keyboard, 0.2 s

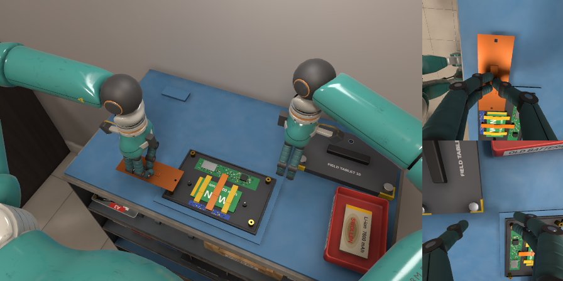R 163 623 427, -1 100 -1, -41 -1 -91, 78, tips 0 -52 146, 12 44 147, -12 42 147. L -170 633 417, 0 100 1, 41 -1 91, 0, tips 0 7 145, 12 -7 147, -12 -7 147. Base. Camera 700, -3 79 61, 100 4 0

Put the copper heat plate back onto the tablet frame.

R> d50 w12 x18 thumb 0 6 0 index 0 -6 0 middle 0 -7 0 L> d51 s16
